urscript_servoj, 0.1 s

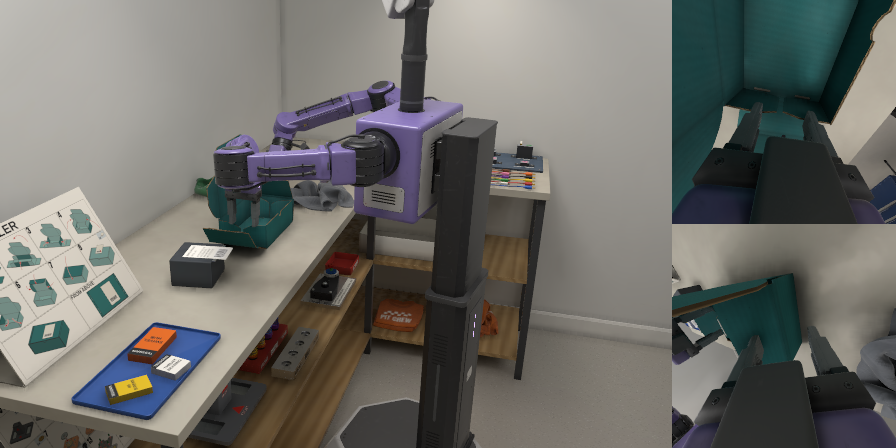R joints 98 40 65 77 -22 -73 28, 564 -140 106, -11 56 -82, 17 -80 -58, 65. L joints 88 37 82 99 -64 -98 14, 502 118 82, 2 0 -100, -98 -22 -2, 60. Torso joints 789. Base. Camera -544 1547 768, 43 -82 -37, -88 -47 1
servoj([1.7112, 0.6992, 1.1263, 1.3486, -0.3791, -1.2809, 0.4866]) # right
rq_move(77) # right
servoj([1.5323, 0.6412, 1.4380, 1.7198, -1.1220, -1.7020, 0.2526]) # left
rq_move(93) # left
set_torso([0.789])
set_base([0.000, 0.000, 0.0000])

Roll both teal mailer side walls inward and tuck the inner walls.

servoj([1.7075, 0.6616, 1.1216, 1.3696, -0.4001, -1.2278, 0.5082]) # right
servoj([1.5190, 0.6407, 1.4302, 1.7222, -1.1447, -1.6872, 0.2548]) # left
rq_move(91) # left
set_torso([0.787])
set_base([0.000, 0.000, -0.0004])
